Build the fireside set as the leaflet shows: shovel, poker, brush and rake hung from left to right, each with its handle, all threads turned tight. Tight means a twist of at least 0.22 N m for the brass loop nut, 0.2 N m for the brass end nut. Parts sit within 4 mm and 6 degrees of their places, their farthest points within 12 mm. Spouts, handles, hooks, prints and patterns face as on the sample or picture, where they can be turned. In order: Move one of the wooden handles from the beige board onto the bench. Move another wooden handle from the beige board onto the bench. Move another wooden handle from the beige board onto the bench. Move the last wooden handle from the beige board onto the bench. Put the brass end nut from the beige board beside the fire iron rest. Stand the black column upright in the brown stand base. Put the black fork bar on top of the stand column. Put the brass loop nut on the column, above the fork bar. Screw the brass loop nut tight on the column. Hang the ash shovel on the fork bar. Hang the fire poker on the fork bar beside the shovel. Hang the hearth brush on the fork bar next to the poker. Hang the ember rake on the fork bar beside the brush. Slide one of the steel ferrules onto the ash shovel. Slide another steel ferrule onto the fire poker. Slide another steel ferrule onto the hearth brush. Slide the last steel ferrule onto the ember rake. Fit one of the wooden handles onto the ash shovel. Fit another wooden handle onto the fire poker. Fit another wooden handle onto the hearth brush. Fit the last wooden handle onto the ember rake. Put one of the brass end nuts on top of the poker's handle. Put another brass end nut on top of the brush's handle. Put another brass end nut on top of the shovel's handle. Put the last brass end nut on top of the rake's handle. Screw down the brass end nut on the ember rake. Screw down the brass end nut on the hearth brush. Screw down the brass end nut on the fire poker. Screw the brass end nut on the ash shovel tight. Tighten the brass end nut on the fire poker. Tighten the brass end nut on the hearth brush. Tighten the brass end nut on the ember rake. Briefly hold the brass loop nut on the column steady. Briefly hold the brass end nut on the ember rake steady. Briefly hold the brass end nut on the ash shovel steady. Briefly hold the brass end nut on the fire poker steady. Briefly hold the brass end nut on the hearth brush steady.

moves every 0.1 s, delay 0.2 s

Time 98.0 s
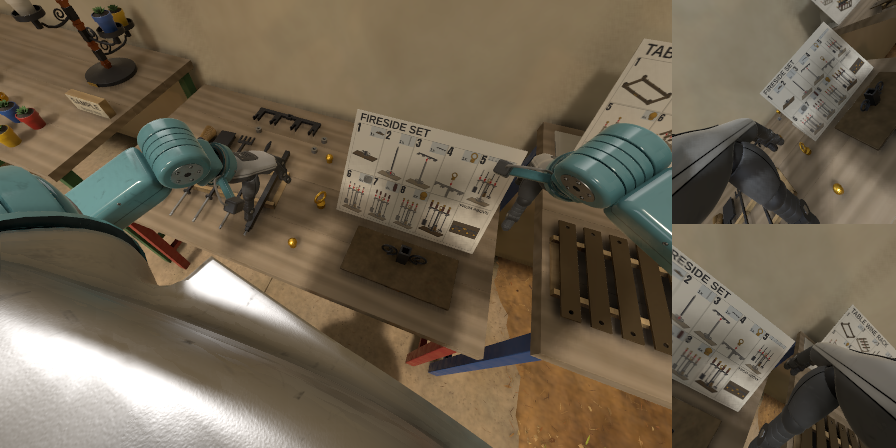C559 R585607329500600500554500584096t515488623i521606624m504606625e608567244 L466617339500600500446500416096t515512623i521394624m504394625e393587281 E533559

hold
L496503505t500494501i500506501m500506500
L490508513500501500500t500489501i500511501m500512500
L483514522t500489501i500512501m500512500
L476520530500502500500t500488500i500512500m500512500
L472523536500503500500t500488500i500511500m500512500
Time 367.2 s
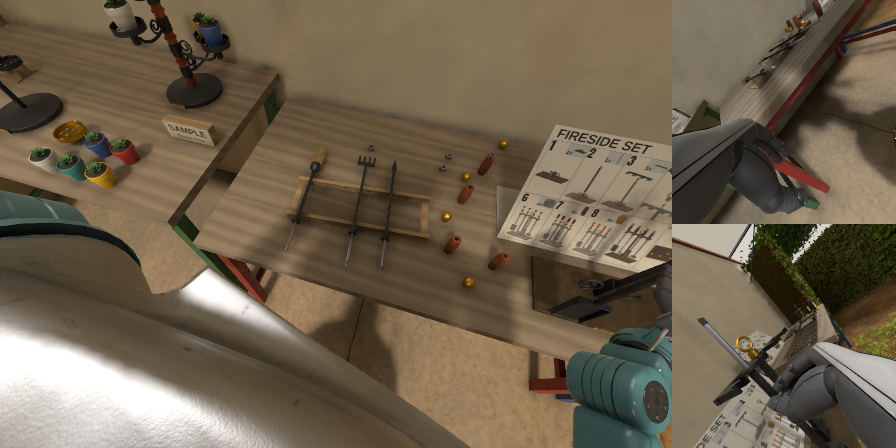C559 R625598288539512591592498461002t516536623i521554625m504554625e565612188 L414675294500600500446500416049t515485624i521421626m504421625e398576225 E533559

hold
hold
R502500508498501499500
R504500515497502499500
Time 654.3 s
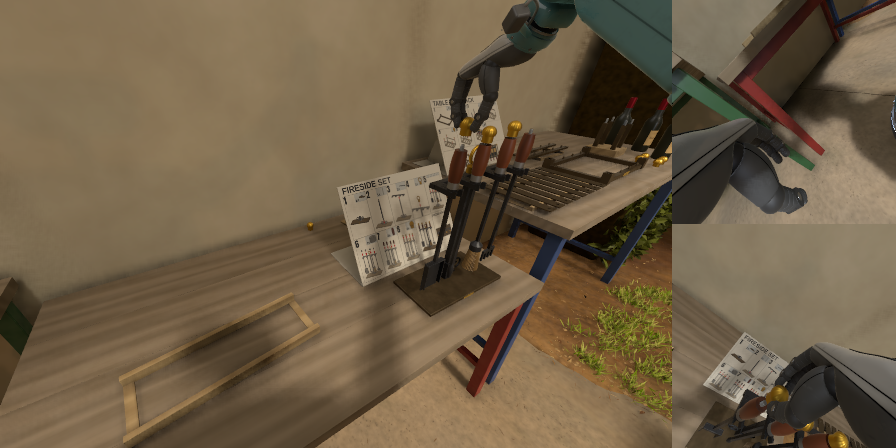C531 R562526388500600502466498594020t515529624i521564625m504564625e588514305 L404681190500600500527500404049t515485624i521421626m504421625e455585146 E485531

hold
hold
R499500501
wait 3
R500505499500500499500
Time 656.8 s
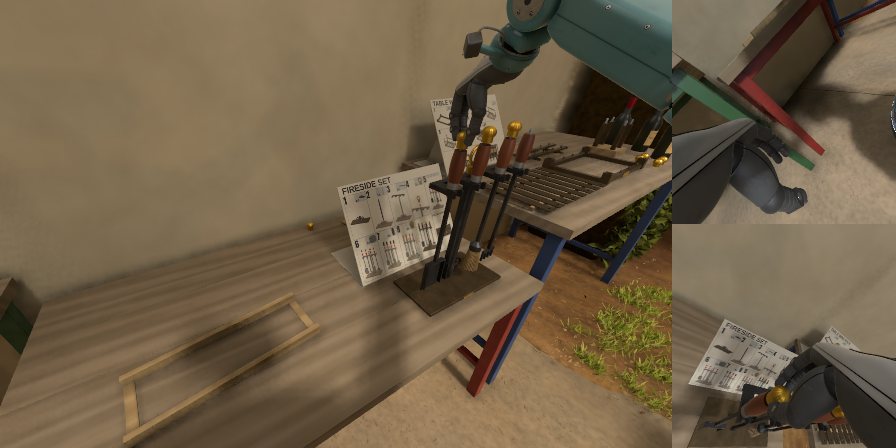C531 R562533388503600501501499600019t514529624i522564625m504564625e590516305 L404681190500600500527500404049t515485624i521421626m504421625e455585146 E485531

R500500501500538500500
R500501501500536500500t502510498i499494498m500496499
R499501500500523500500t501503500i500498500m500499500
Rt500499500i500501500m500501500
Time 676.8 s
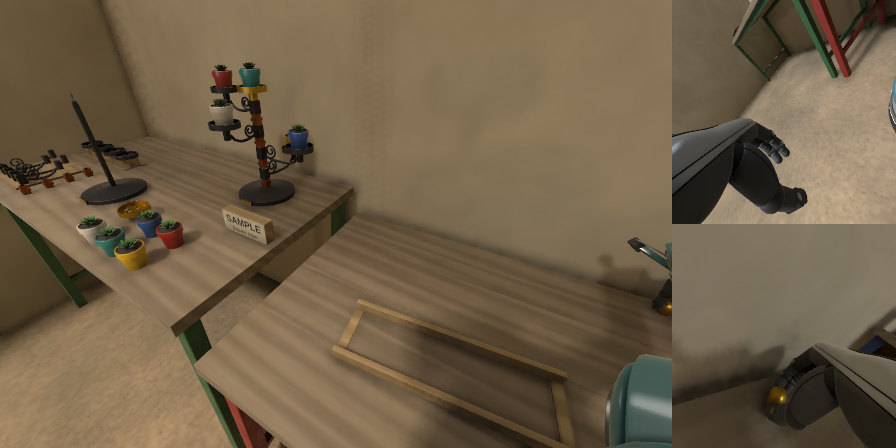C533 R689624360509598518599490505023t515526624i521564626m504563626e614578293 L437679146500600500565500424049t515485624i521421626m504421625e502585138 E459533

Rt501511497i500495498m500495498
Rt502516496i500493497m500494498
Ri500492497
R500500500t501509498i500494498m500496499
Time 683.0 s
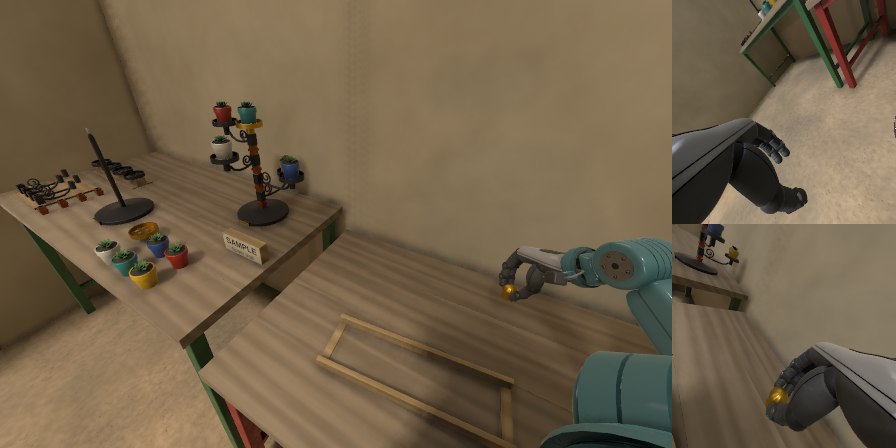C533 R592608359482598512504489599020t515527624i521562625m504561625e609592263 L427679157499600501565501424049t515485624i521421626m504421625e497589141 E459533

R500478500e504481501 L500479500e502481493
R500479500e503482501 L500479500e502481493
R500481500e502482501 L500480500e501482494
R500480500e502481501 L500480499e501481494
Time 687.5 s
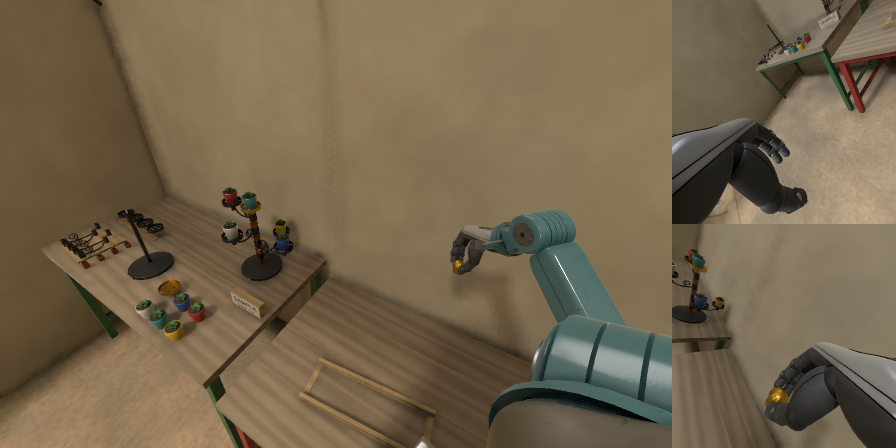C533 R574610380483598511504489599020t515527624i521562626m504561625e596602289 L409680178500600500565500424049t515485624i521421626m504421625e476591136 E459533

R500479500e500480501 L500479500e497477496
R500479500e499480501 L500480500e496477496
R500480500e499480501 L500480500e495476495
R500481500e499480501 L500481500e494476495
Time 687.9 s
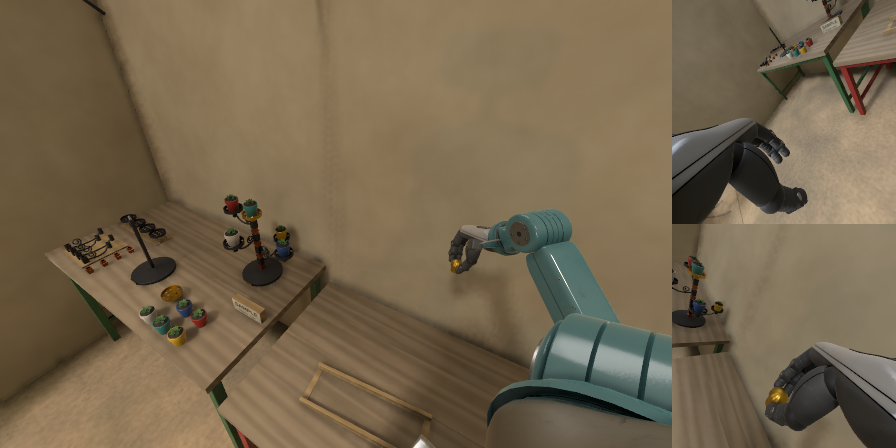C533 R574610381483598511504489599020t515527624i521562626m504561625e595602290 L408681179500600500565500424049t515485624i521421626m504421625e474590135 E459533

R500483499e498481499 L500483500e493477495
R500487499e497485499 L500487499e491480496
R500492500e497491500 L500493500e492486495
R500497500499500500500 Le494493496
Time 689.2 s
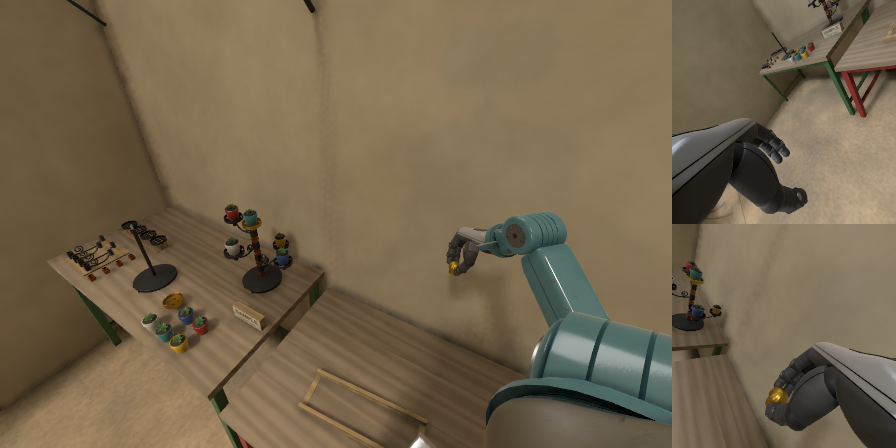C533 R573612381483598511504490599020t516527624i521562626m504561625e593602289 L408682179500600500565500424049t515485624i521421626m504421625e468587132 E459533

L501500498 B466511438
B462512432
B461513429
B461513430
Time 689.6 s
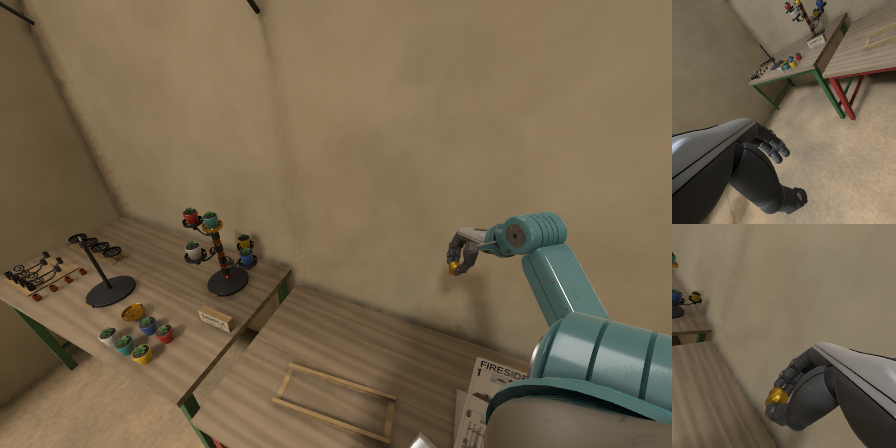C533 R573612381483598511504490599020t516527624i521562626m504561625e593602290 L408682179500600500565500424049t515485624i521421626m504421625e468587132 E459533

B464512434
B468510442
B474508452
B481506465
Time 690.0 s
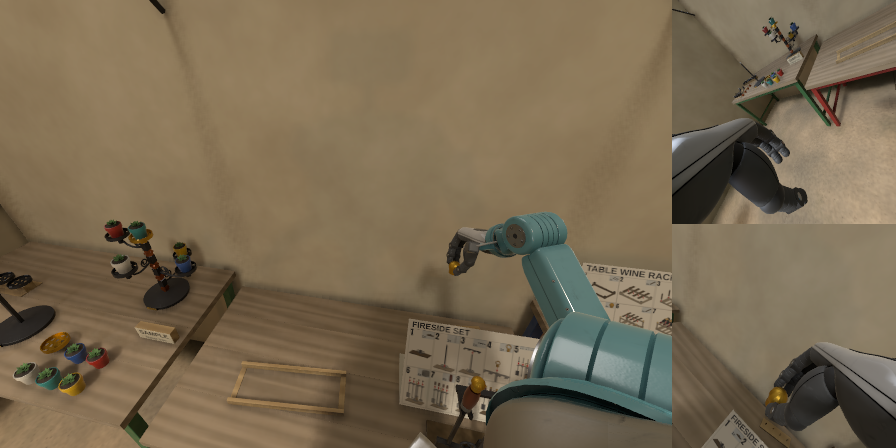C533 R573612381483598511504489599020t516527624i521562626m504561625e592602290 L408682179500600500565500424049t515485624i521421626m504421625e468587133 E459533

B489504480
hold
hold
hold
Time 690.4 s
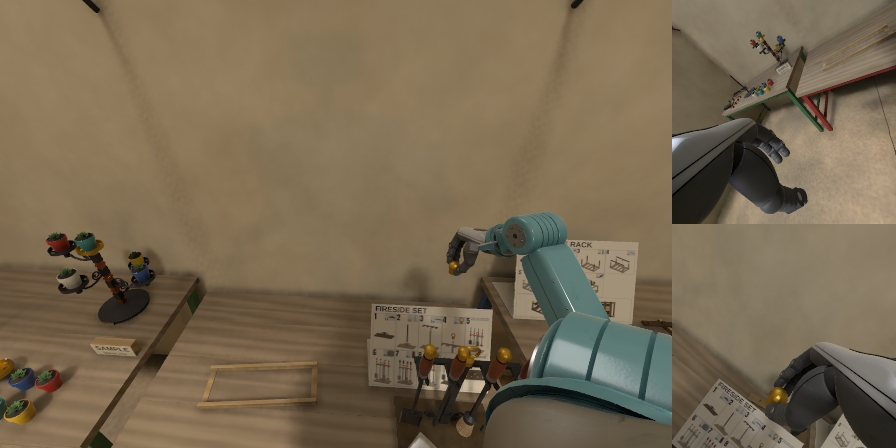C533 R573612381483598511503489599020t516527624i521562626m504561625e592602291 L408682179500600500565500424049t515485624i521421626m504421625e468587133 E459533

hold
hold
hold
hold
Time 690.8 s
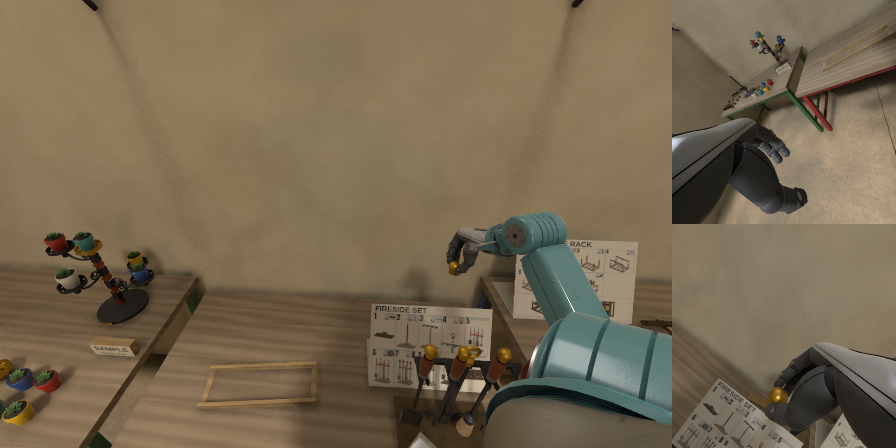C533 R573612381483598511504490599020t516527624i521562626m504561625e593602290 L408682179500600500565500424049t515485624i521421626m504421625e468587132 E459533

hold
R506502495500496500500
R512505490500491500500
R518509484501486500500
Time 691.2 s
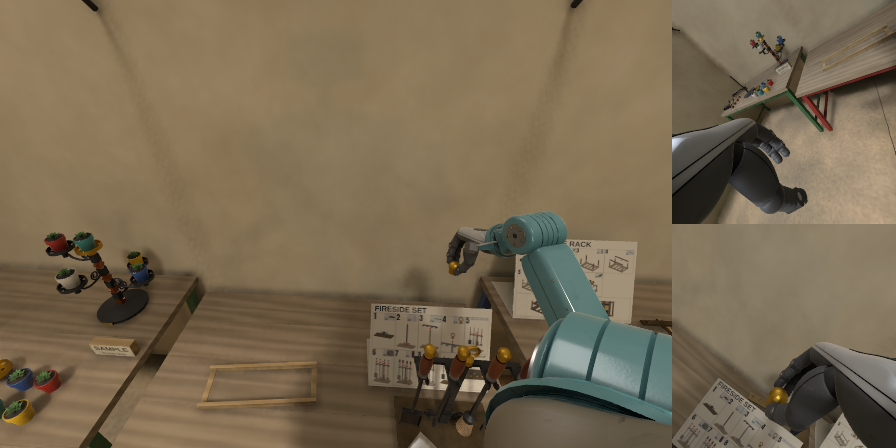C533 R573612381483598511504490599020t516527624i521562626m504561625e593602290 L408682179500600500565500424049t515485624i521421626m504421625e468587132 E459533

R521510482501483500500
R524511480500481500500
R524511480500481500500
R524512480501481500500
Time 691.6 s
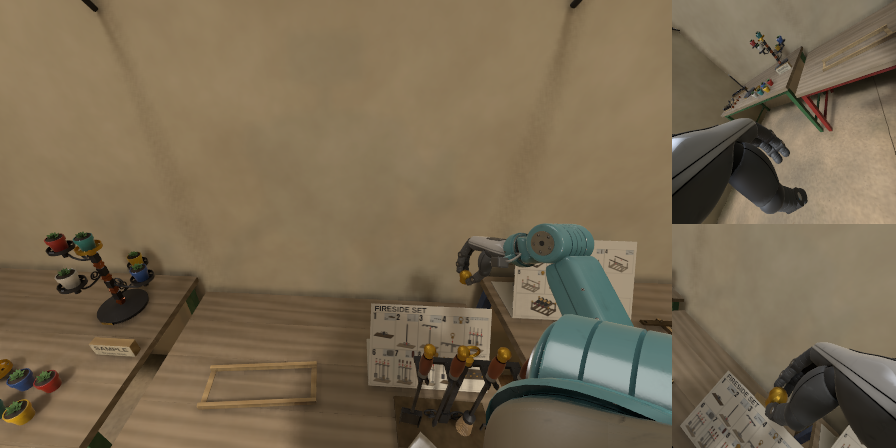C533 R580615375482598508485489598020t516527624i521562626m504561625e596602283 L408682179500600500565500424049t515485624i521421626m504421625e468587132 E459533

R524512480501481500500
R524512480500481500500
R523511479500481500500
R523511480501481500500
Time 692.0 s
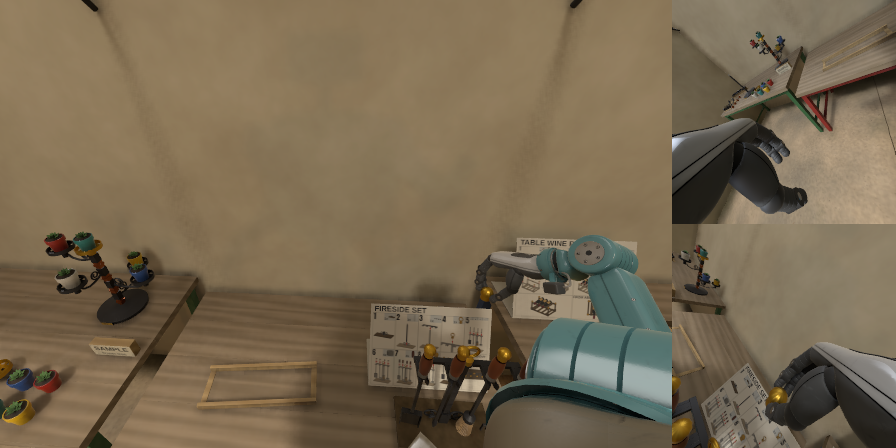C533 R590620366480598504459488590020t516527624i521562626m504561625e599599278 L408682179500600500565500424049t515485624i521421626m504421625e468587132 E459533

R524512480500481500500
R524512480500480499500
R524511480500480499500t500514497m500495498
R523511480501481500500
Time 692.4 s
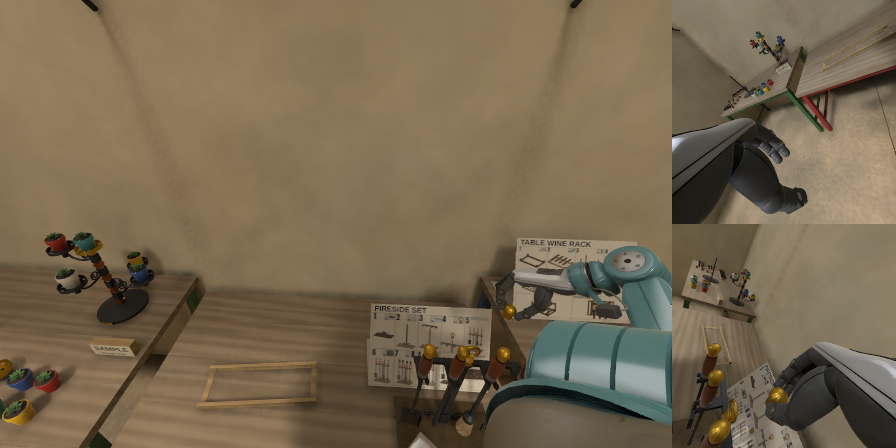C533 R600625358479598499435487575020t516527624i521562626m504561625e603595278 L408682179500600500565500424049t515485624i521421626m504421625e468587132 E459533

R523512480501482500500
R521515482500483499500
R517519485500485499500
R510520491500491499500
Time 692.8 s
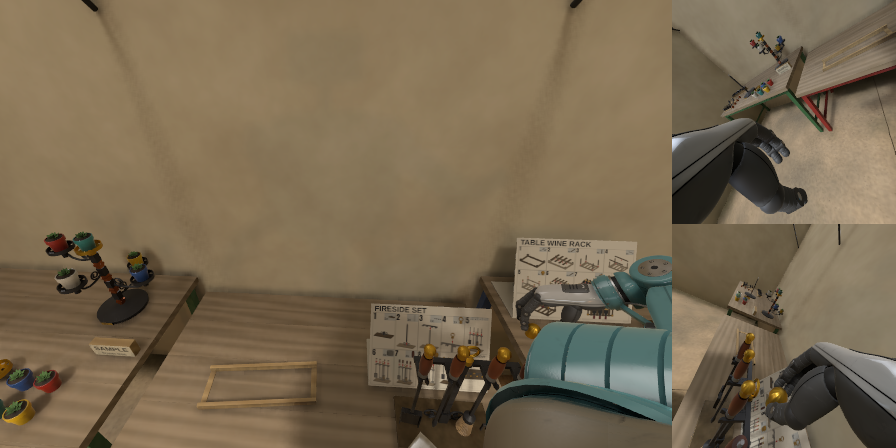C533 R610630349480598494417486554019t515527624i521562626m504561625e607590281 L408682179500600500565500424049t515485624i521421626m504421625e468587132 E459533

R504519497
R501512500
hold
R500500500
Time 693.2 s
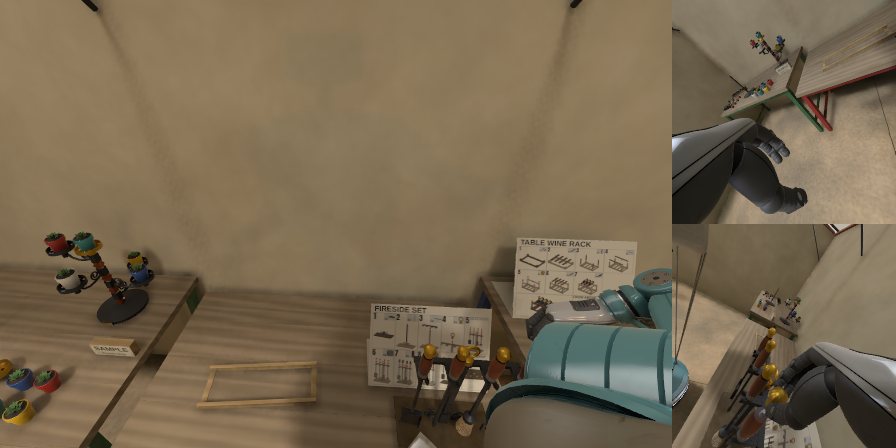C533 R615638344481598491410487542019t515527624i521562626m504561625e607588285 L408682179500600500565500424049t515485624i521421626m504421625e468587132 E459533

hold
R500501500
R500505500
R500510500
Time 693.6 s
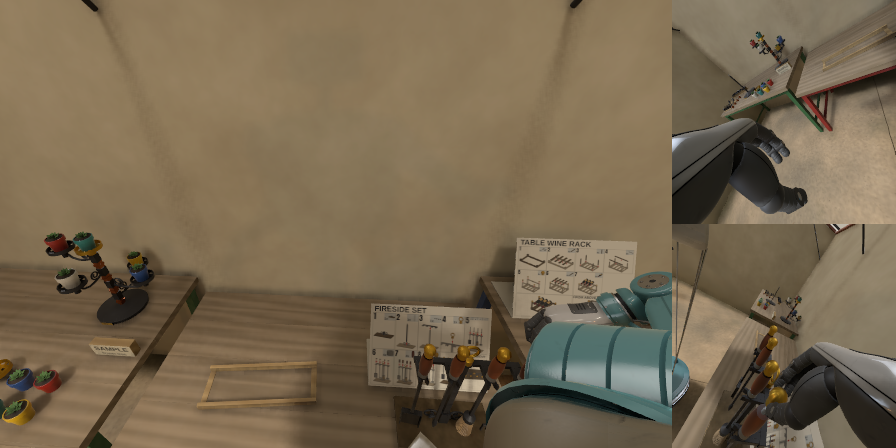C533 R615640344482598491410487542019t515527624i521562626m504561625e607588285 L408682179500600500565500424049t515485624i521421626m504421625e468587132 E459533

R500511501
R500509501
R500507501
R500506500
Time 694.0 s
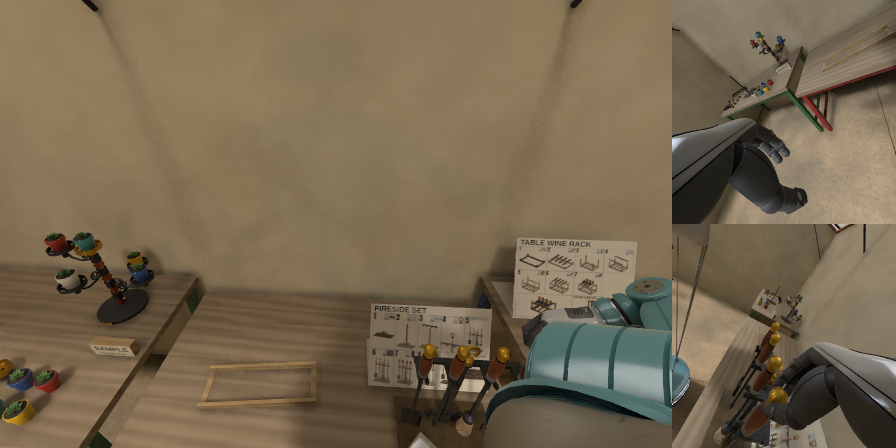C533 R615644345482598491410487542019t515527624i521562626m504561625e606589287 L408682179500600500565500424049t515485624i521421626m504421625e468587132 E459533

hold
hold
R500502500
R500504500500503500500
R500504500500515500500
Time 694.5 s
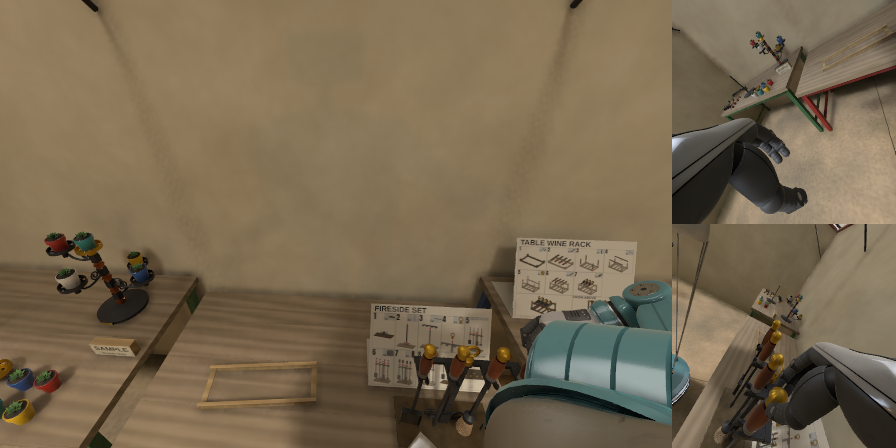C533 R615645345482598491410487542019t515527624i521562626m504561625e606589288 L408682179500600500565500424049t515485624i521421626m504421625e468587133 E459533

R501503499500529500500
R501502498500537500500
R500501498500539500500
R500501499501539500500
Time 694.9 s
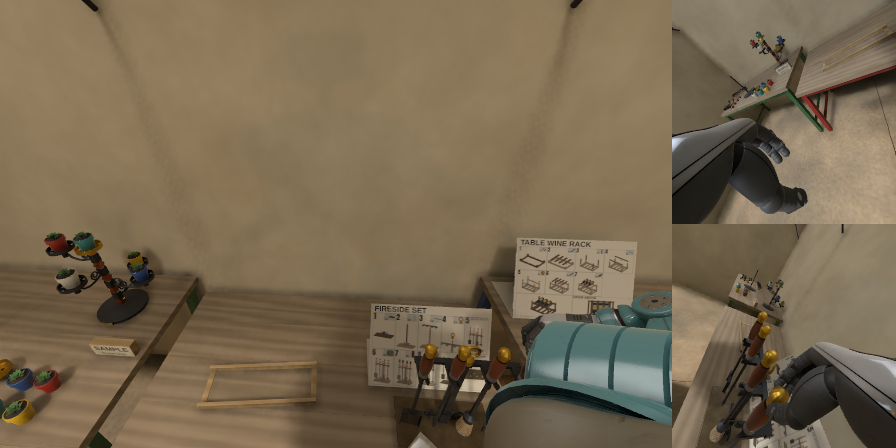C533 R615646345481598496425487565019t514527624i521562626m504560625e604593280 L408682179500600500565500424049t515485624i521421626m504421625e468587132 E459533

R500501500501539500500
R500501500501539501500
R499501499500539501500
R499501499500539500500
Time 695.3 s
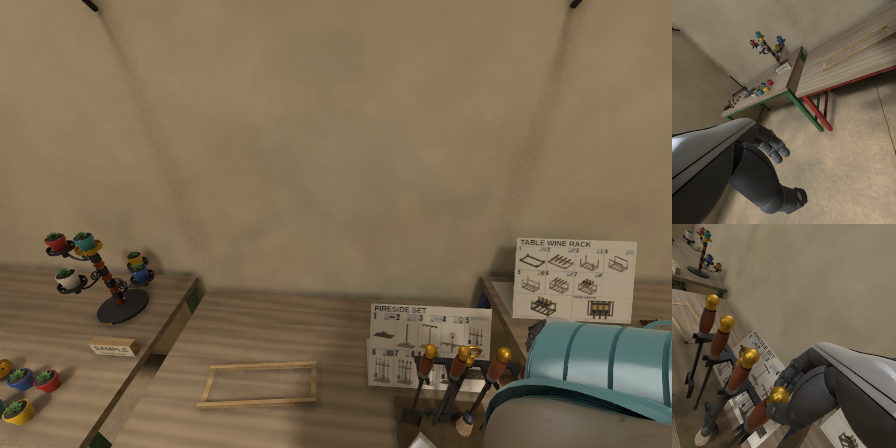C533 R615646345482598508471487595019t514527624i521562626m504560625e596602263 L408682179500600500565500424049t515485624i521421626m504421625e468587133 E459533

R499501500501538500500e461521487
R499501500501538500500
R499501500500538500500t503513497
R499501500500538500500e455520512
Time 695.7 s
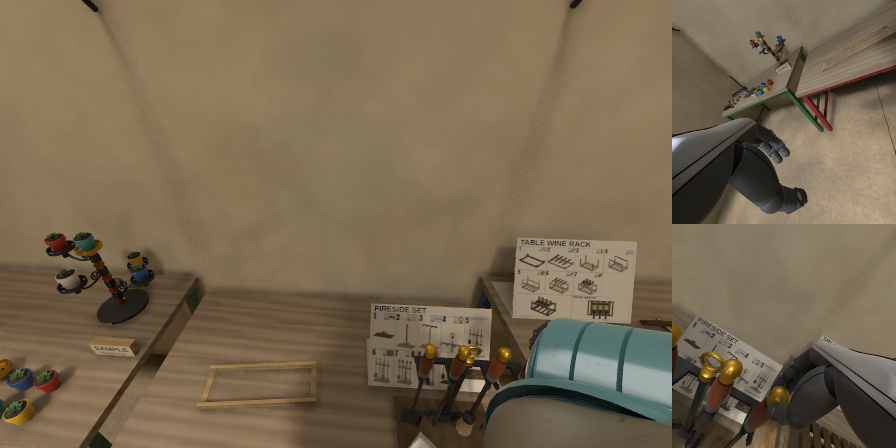C533 R615646345489598517526487596018t514528624i521562626m504560625e582610253 L408682179500600500565500424049t515485624i521421626m504421625e468587133 E459533

R499501500500538500500e463515513
R499501500500539500500e472511514
R499501500500539500500e480508517
R499501500499538500500e486506521
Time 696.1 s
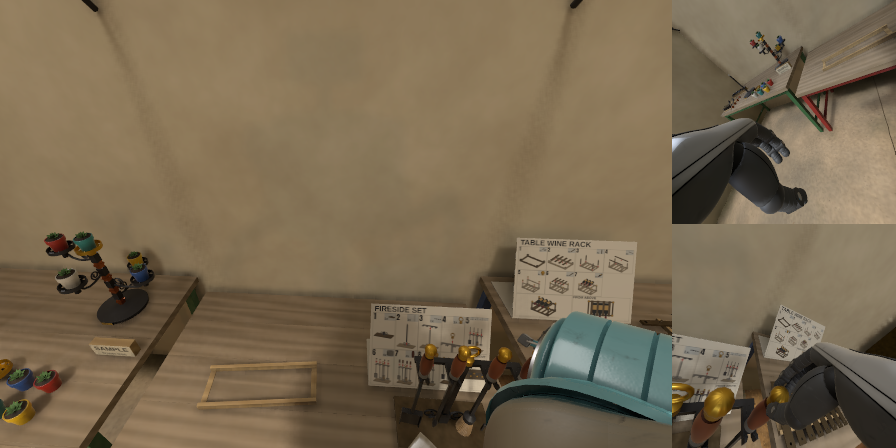C533 R615646345499598520573487567018t515528624i521562626m504560625e564618256 L408682179500600500565500424049t515485624i521421626m504421625e468587133 E459533

R499501500499538500500e486506529
R499501501500538500500
R499501501500536500500t502510497i499494498m500496498
R499500501499523500500t501503499i500498499m500499499
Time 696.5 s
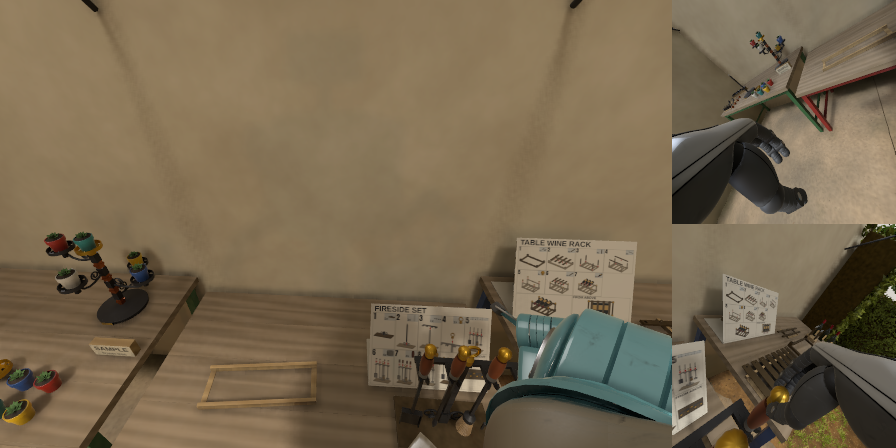C533 R615646345510598518597487518018t515528624i521562626m504560625e557621265 L408682179500600500565500424049t515485624i521421626m504421625e468587133 E459533

Rt500499500i500501500m500501500
Rt500499500i500501500m500501500
Rt500498500i500502500m500502500
Rt500498500i500502500m500502500
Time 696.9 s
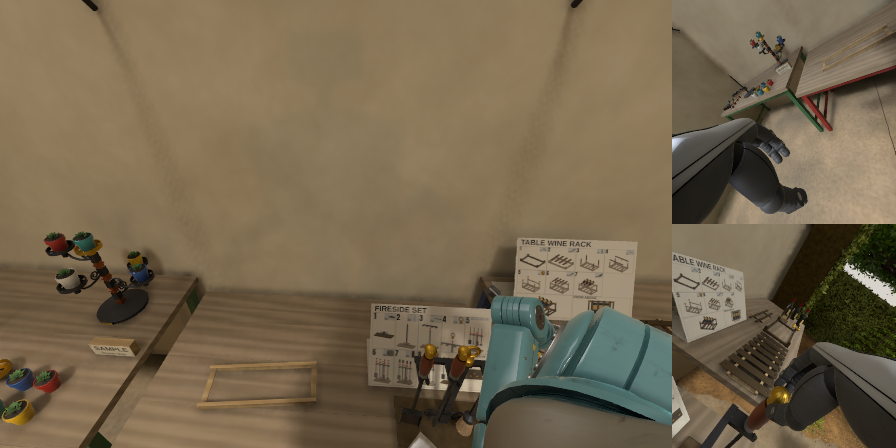C533 R616646345514598515599487491021t515526624i521563626m504562625e550622277 L408682179500600500565500424049t515485624i521421626m504421625e468587132 E459533

Rt500495500i500507500m500507500
Rt501492500i500511500m500512500
Rt501495500i500509500m500509500
hold
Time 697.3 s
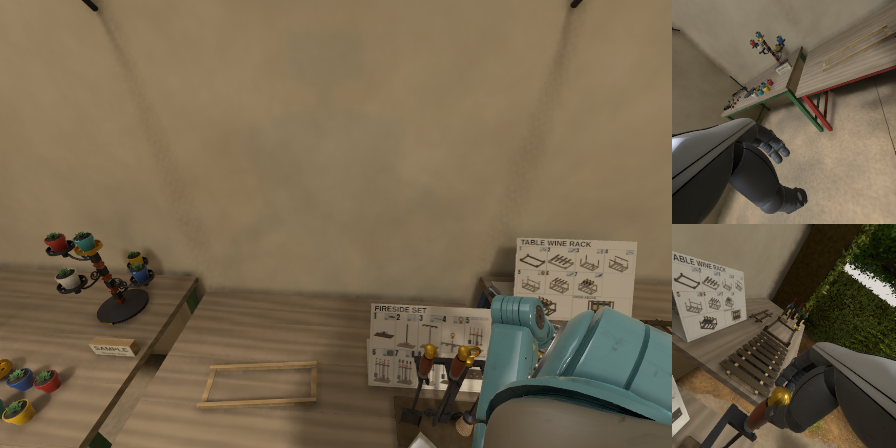C533 R616646345514598514599487492030t514523624i521568626m504567625e550622277 L408682179500600500565500424049t515485624i521421626m504421625e468587132 E459533

hold
hold
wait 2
R500491500t500501500
R499481501t500503500i500497499m500499500
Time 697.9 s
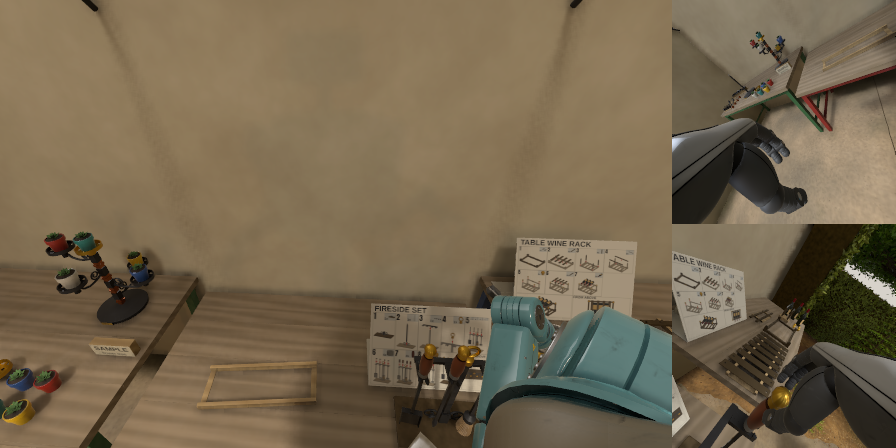C533 R615646345514598514599487492041t515519624i521575626m504574625e550622277 L408682179500600500565500424049t515485624i521421626m504421625e468587132 E459533

R496472507499497501500t500504500i500496499e509498512
R493468515497494503500t500502500i500498500e514496519
R489471523496490505500t500503500i500498500
R486476529495487507500t500499500i500501500
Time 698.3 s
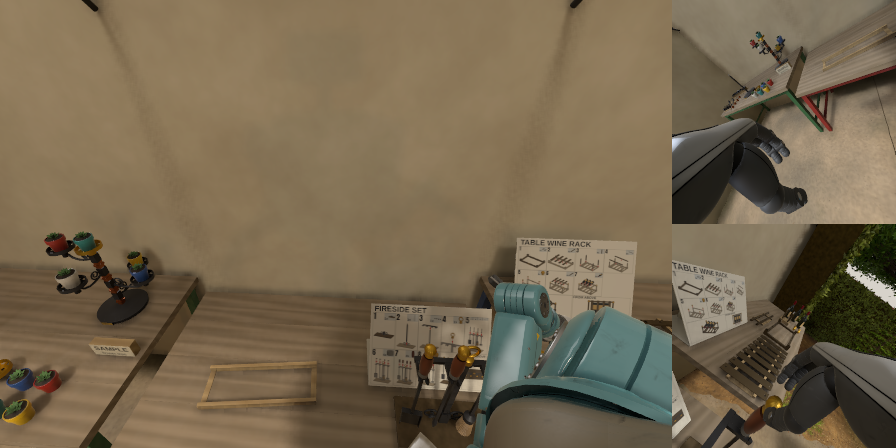C533 R614637347513598514599488495036t515522624i521572625m504573625e552621280 L408682179500600500565500424049t515485624i521421626m504421625e468587133 E459533

R485480530495486507500t500499500
R486481529495487506500i500501500
R489486522496490505500
R492490515498493504500
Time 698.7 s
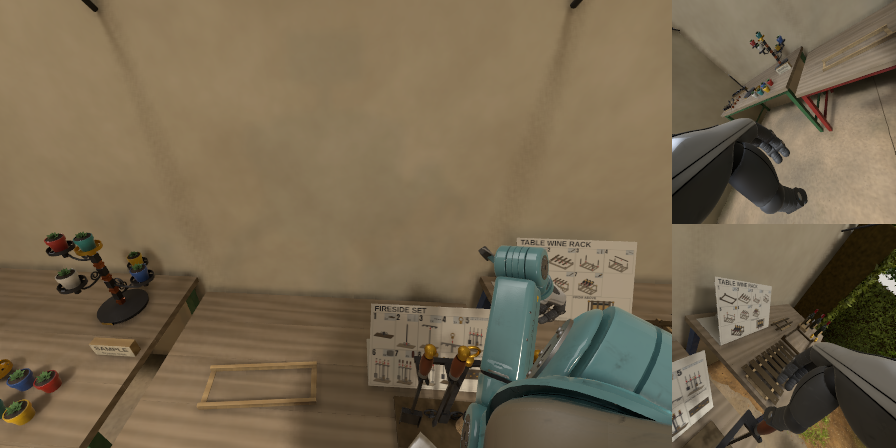C533 R608628358502600508599497513036t515521624i521572625m504573625e557618292 L408683179500600500565500424049t515485624i521421626m504421625e468587132 E459533

R496495508499496502500
hold
hold
hold
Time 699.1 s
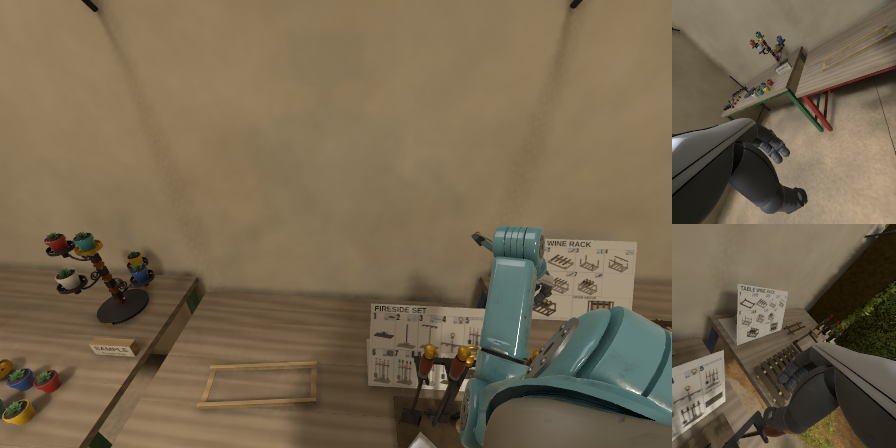C533 R605624364497600504598502522036t515521624i521572625m504573625e559616299 L408683179500600500565500424049t515485624i521421626m504421625e468587132 E459533

B497501500
B486503501
B472505501
B458507501
B448509502
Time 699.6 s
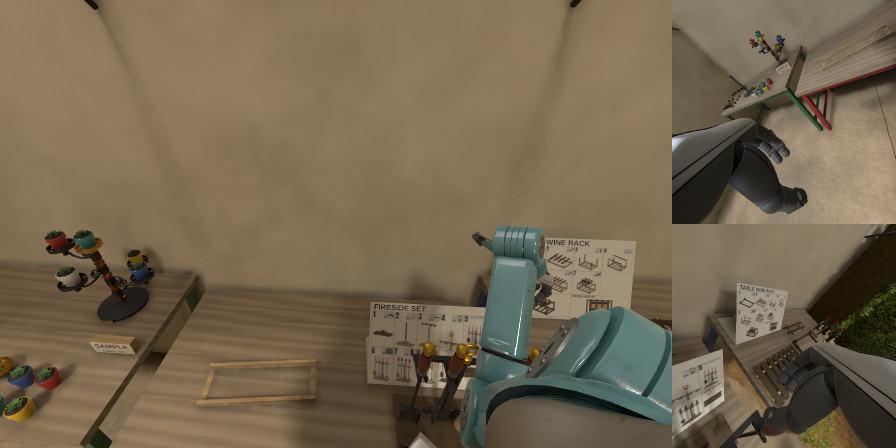C533 R606624363497600504598502522036t515521624i521572625m504573625e560615299 L408682178500600500565500424049t515485624i521421626m504421625e468587132 E459533

B443510502
B444511502
B448510502
B456508502
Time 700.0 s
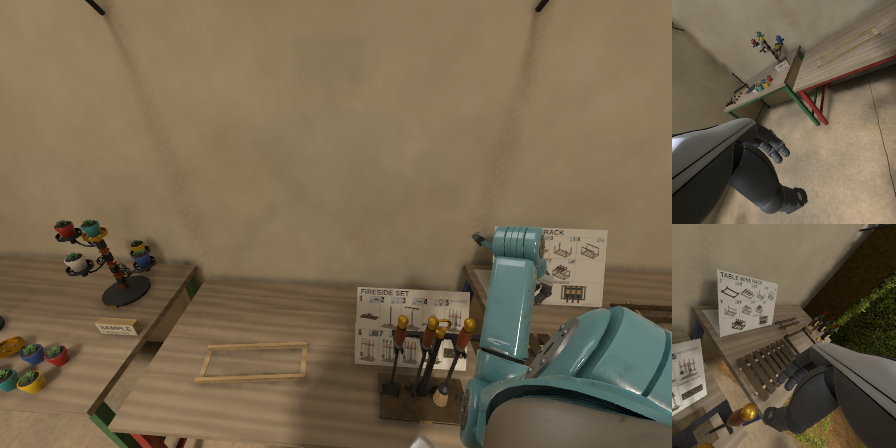C533 R605624364497600505598502522036t515521624i521572625m504573625e558616303 L408683179500600500565500424049t515485624i521421626m504421625e466587136 E459533

B468506501
B482503500
hold
hold
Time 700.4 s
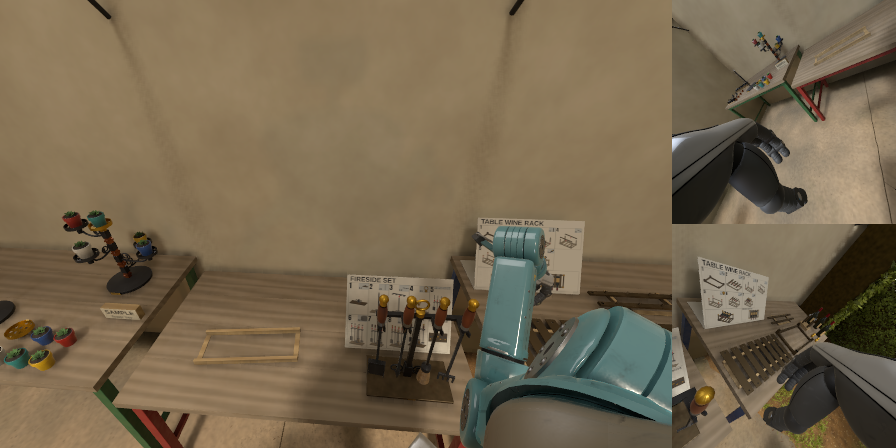C532 R605624364497600505598502522036t515521624i521572625m504573625e558616302 L408683180500600501565501424049t515485624i521421626m504421625e467587135 E459533

hold
hold
R501499498
hold
